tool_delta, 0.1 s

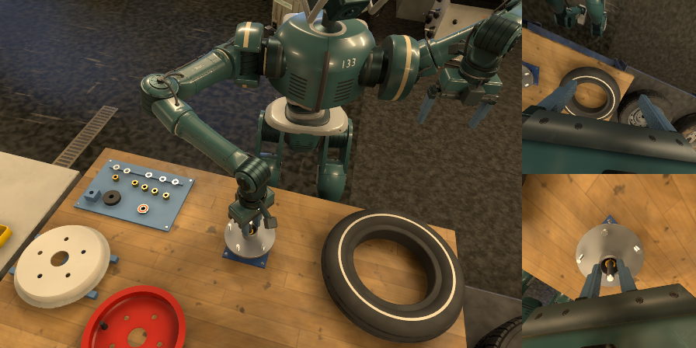R 12 800 503, 0 100 0, -73 1 -68, 28. L 460 532 637, 0 100 0, 100 0 -8, 110. Base. Camera 894, 4 76 65, 100 -5 0

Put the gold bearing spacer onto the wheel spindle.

R497501487500500500505 L500500500 B500500500
